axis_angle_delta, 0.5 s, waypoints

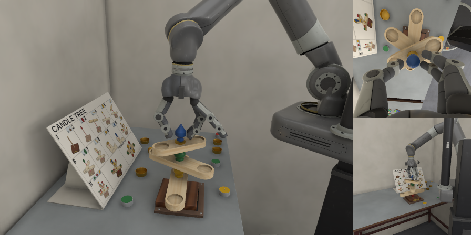R 306 443 248, 0 0 -100, -72 -69 0, 41, tips 0 -33 176, 30 31 178, 0 31 178, -30 124 157. Base. Camera -168 933 544, 66 -66 -34, -70 -71 3

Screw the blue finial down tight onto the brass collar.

position: 0.0 0.0 0.0; rotation: -0.02 0.04 1.00 1.2; gripper: 3.2; thumb: 0.0 0.5 0.0; index: 0.0 -0.4 0.0; middle: 0.0 -0.4 0.0; ring: 0.0 0.0 0.0
base: 0.0 0.0 0.0
